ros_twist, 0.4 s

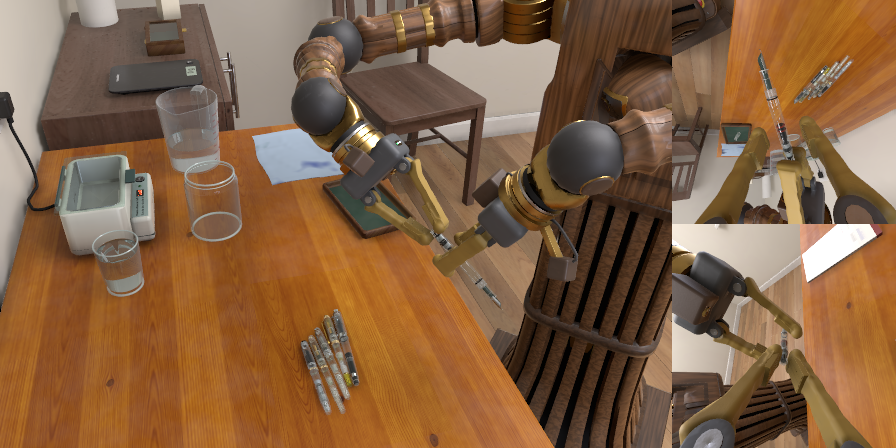R 504 -192 205, 7 82 -57, 30 -56 -77, 8. L 508 -152 187, -6 -56 -82, 100 -10 -1, 40. Camera 1113 33 666, -70 -42 -58, -51 86 0

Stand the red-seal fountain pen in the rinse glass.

right_twist: {linear: {x: 0.000, y: 0.000, z: 0.000}, angular: {x: 0.00, y: 0.00, z: 0.00}}
right_gripper: {position: 0.000}
left_twist: {linear: {x: -0.002, y: 0.036, z: 0.047}, angular: {x: 0.00, y: 0.00, z: 0.00}}
left_gripper: {position: 0.040}
